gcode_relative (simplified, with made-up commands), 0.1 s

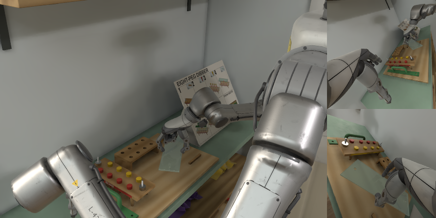R 490 -134 97, 0 0 -100, 93 36 0, 38, tips 13 14 128, 16 87 129, 7 48 68, -11 47 61. L 533 311 219, 12 -34 -93, -55 76 -34, 104, tips 9 10 133, 25 -112 135, 7 -113 135, -11 -113 131. Camera 44 778 759, 42 -79 -44, -88 -48 2

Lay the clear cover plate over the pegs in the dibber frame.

T1 G91 G1 X7.1 Y16.0 Z2.6 A0.1 B-0.2 C4.3 S22.7
T1 M100 (middle) 0.0 1.2 -1.0
T2 G91 G1 X0.4 Y0.0 Z-0.2
